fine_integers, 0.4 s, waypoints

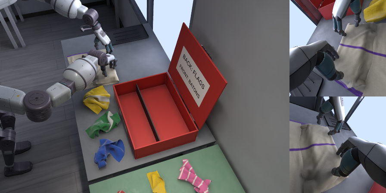R 888 -38 53, 0 1 -100, 70 71 1, 60, tips 22 18 153, 30 98 155, 6 99 155. L 889 160 61, -15 15 -98, -69 70 21, 60, tips 21 -17 153, 30 -98 154, 6 -98 154. Base. Camera 737 -1238 1254, 20 59 -78, 95 -32 0
88765,-3769,5277,11867,29081,123,6011,2151,1788,15346,2982,9812,15470,603,9866,15478,88910,16021,6082,11566,-28200,-3043,6013,2097,-1746,15316,2972,-9776,15442,601,-9820,15422,0,0,0

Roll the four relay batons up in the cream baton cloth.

89231,-3739,5293,11869,29057,140,5995,2152,1743,15347,2979,9831,15472,606,9821,15499,89417,15958,5983,11567,-28210,-3061,6079,2105,-1755,15318,3053,-9786,15436,582,-9872,15423,10,0,-1
